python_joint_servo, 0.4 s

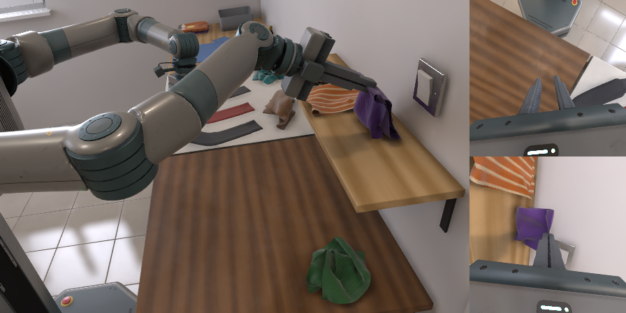R joints 94 20 -85 73 -143 61 -25, 947 -110 1179, 90 0 -44, 44 -1 90, 2. L joints 86 53 -90 111 -84 87 -88, 528 268 931, -14 -11 -98, -57 82 0, 30. Torso joints 709. Base. Camera 643 -810 1528, 2 83 -56, 99 -10 -11
right.servo_j([1.634, 0.353, -1.478, 1.271, -2.503, 1.066, -0.439])
right.gripper.move(0.002)
left.servo_j([1.493, 0.925, -1.563, 1.934, -1.459, 1.523, -1.529])
left.gripper.move(0.030)
torso.move(0.709)
base.move(0.000, 0.000, 0.000)

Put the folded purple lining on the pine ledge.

right.servo_j([1.598, 0.407, -1.488, 1.422, -2.592, 1.119, -0.341])
right.gripper.move(0.001)
